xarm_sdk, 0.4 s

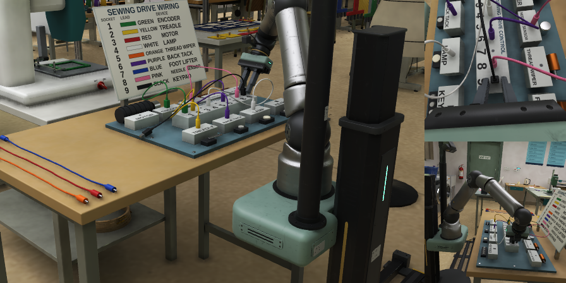R 470 -278 79, 0 55 -83, 100 0 0, 24. Base. Camera -645 1133 539, 63 -70 -34, -74 -67 1
arm.set_servo_cartesian([469.8, -278.1, 78.9, -179.9, -33.6, 89.7])
arm.set_gripper_position(184)
base.move(0.0, 0.0, 0.0)

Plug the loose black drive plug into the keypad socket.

arm.set_servo_cartesian([470.6, -278.0, 121.9, -179.3, -32.6, 85.9])
arm.set_gripper_position(215)
base.move(0.0, 0.2, 0.0)
